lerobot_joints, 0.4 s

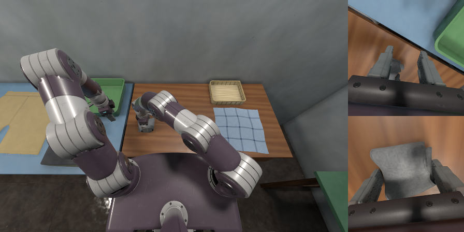R joints -47 72 11 59 0 39 -44, 410 183 832, -1 0 -100, -100 0 1, 94. L joints 27 29 25 99 0 27 -97, 402 361 963, 0 0 -100, 94 34 0, 48. Torso joints 785. Base. Head 0 60. Camera 10 3 1643, 49 0 -87, 0 -100 0
{"right_j1.pos": -46.6, "right_j2.pos": 71.7, "right_j3.pos": 10.6, "right_j4.pos": 58.6, "right_j5.pos": 0.4, "right_j6.pos": 39.4, "right_j7.pos": -43.6, "right_grip.pos": 100, "left_j1.pos": 26.6, "left_j2.pos": 28.7, "left_j3.pos": 25.1, "left_j4.pos": 98.8, "left_j5.pos": -0.1, "left_j6.pos": 27.2, "left_j7.pos": -96.7, "left_grip.pos": 51, "t1.pos": 784.7, "forward.pos": 0.0, "left.pos": 0.0, "turn_left.pos": 0.0, "pan.pos": 0.0, "tilt.pos": 60.2}

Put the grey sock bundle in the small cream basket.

{"right_j1.pos": -46.6, "right_j2.pos": 75.4, "right_j3.pos": 10.4, "right_j4.pos": 55.8, "right_j5.pos": 0.4, "right_j6.pos": 38.4, "right_j7.pos": -43.6, "right_grip.pos": 100, "left_j1.pos": 26.7, "left_j2.pos": 28.9, "left_j3.pos": 25.1, "left_j4.pos": 98.6, "left_j5.pos": -0.1, "left_j6.pos": 27.3, "left_j7.pos": -96.7, "left_grip.pos": 51, "t1.pos": 784.6, "forward.pos": 0.1, "left.pos": 0.0, "turn_left.pos": 0.0, "pan.pos": -0.1, "tilt.pos": 60.1}
